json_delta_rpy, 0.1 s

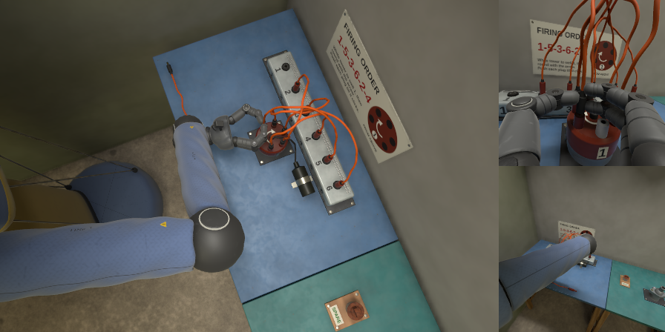R 849 -218 133, 95 -31 4, -31 -95 4, 6, tips 0 -15 157, 15 12 160, -15 15 159. Base. Camera 651 -466 1121, 9 15 -98, 88 -48 0

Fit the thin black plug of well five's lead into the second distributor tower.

{"arm": {"position": {"x": -0.2, "y": 0.1, "z": -3.5}, "grip": 0.00}}
